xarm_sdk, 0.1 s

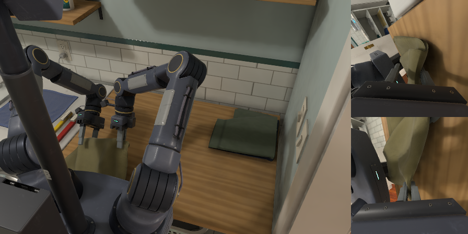R 337 49 115, -43 0 -90, 90 -1 -43, 8. L 348 217 59, -80 -15 -58, 58 -41 -70, 51. Base. Camera -374 -408 927, 73 24 -64, 31 -95 -1
right.set_servo_cartesian([336.9, 49.4, 115.4, -154.4, -0.1, 89.6])
right.set_gripper_position(64)
left.set_servo_cartesian([347.8, 216.7, 59.4, -129.5, 24.9, 81.7])
left.set_gripper_position(393)
base.move(0.0, 0.0, 0.0)

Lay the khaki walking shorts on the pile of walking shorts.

right.set_servo_cartesian([337.1, 49.6, 115.7, -154.4, -0.2, 89.6])
right.set_gripper_position(34)
left.set_servo_cartesian([346.7, 218.0, 63.4, -129.5, 24.9, 81.7])
base.move(-0.2, 0.2, 0.0)
